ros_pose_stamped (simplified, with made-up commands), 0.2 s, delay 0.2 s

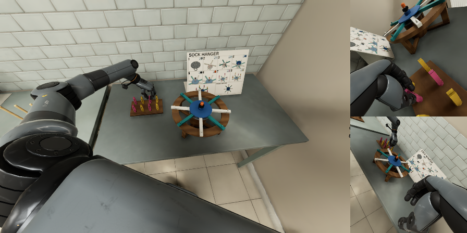R 421 -419 1152, 1 0 -100, 62 79 0, 38, tips 17 20 124, 26 74 124, 6 74 124, -13 40 67. L 596 388 870, 0 2 -100, -40 92 2, 6, tips 17 -35 124, 24 -56 124, 6 -58 125, -13 -40 67. Base. Camera 118 25 1445, 55 20 -81, 35 -94 0
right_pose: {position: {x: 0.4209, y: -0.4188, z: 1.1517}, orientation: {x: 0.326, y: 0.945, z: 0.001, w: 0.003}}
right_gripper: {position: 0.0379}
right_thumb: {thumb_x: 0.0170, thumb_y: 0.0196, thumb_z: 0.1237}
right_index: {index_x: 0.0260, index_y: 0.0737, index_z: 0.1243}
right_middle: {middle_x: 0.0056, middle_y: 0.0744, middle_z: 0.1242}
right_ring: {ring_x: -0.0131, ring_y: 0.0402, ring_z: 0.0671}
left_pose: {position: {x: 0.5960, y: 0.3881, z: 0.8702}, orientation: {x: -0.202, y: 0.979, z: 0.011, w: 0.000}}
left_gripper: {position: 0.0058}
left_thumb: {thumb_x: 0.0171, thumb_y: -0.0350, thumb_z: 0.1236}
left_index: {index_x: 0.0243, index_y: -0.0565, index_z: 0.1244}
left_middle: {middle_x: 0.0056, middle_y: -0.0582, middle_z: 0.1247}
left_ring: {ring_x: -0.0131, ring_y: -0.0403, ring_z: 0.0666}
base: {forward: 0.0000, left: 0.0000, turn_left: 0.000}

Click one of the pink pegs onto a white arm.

right_pose: {position: {x: 0.4211, y: -0.4189, z: 1.1517}, orientation: {x: 0.326, y: 0.945, z: 0.001, w: 0.003}}
right_gripper: {position: 0.0380}
right_thumb: {thumb_x: 0.0169, thumb_y: 0.0190, thumb_z: 0.1239}
right_index: {index_x: 0.0263, index_y: 0.0740, index_z: 0.1242}
right_middle: {middle_x: 0.0056, middle_y: 0.0746, middle_z: 0.1243}
right_ring: {ring_x: -0.0131, ring_y: 0.0402, ring_z: 0.0675}
left_pose: {position: {x: 0.5961, y: 0.3882, z: 0.8702}, orientation: {x: -0.202, y: 0.979, z: 0.011, w: 0.000}}
left_gripper: {position: 0.0000}
left_thumb: {thumb_x: 0.0180, thumb_y: -0.0464, thumb_z: 0.1207}
left_index: {index_x: 0.0243, index_y: -0.0518, index_z: 0.1226}
left_middle: {middle_x: 0.0056, middle_y: -0.0521, middle_z: 0.1217}
left_ring: {ring_x: -0.0132, ring_y: -0.0404, ring_z: 0.0617}
